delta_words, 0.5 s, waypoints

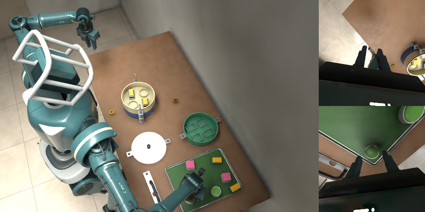R 122 1369 380, 1 100 1, 95 0 -32, 54. L -382 1208 1152, 0 100 -1, 89 -1 -46, 28. Base. Camera 1435, -1 85 53, 100 1 0

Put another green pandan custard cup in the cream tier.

R down 37 tipaway 0 L right 0 tipaway 0 B499500500
